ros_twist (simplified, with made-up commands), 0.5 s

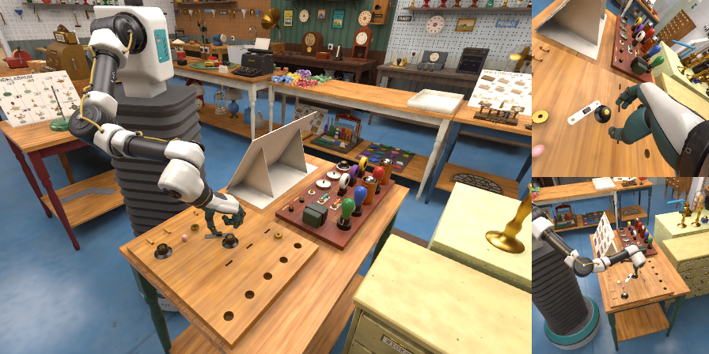R 425 -494 80, 0 0 -100, 76 65 0, 46, tips 15 16 125, 24 78 126, 6 78 125, -10 40 66, -21 39 60. Base. Camera 621 -1057 597, -12 85 -51, 99 15 1

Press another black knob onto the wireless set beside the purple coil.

twist: {linear: {x: 0.010, y: 0.035, z: -0.014}, angular: {x: 0.00, y: 0.00, z: 0.07}}
gripper: {position: 0.047}
thumb: {thumb_x: 0.000, thumb_y: 0.000, thumb_z: 0.000}
index: {index_x: 0.000, index_y: 0.000, index_z: 0.000}
middle: {middle_x: 0.000, middle_y: 0.000, middle_z: 0.000}
ring: {ring_x: 0.000, ring_y: 0.000, ring_z: 0.000}
little: {little_x: 0.000, little_y: 0.000, little_z: 0.000}
cmd_vel: {linear: {x: 0.000, y: 0.000}, angular: {z: 0.000}}
